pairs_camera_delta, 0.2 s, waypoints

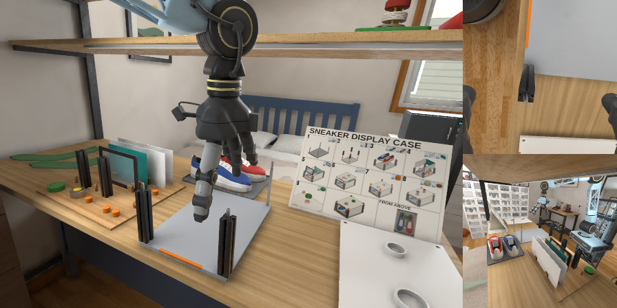R -18 62 472, -3 93 36, 36 -33 87, 152, tips 0 -90 177, 30 124 157, 0 87 178, -30 123 158. Base. Camera 421, 6 -95 -31

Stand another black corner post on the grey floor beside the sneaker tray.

position x=-35 y=-13 z=+43 rotation rx=+0.6 ry=-7.7 rz=-4.9 grip=-16 thumb thumb_x=+0 thumb_y=+10 thumb_z=-1 index index_x=+0 index_y=+0 index_z=+0 middle middle_x=+0 middle_y=-10 middle_z=+0 ring ring_x=+0 ring_y=+1 ring_z=-1 | base forward=+0 left=+0 turn_left=+0.0
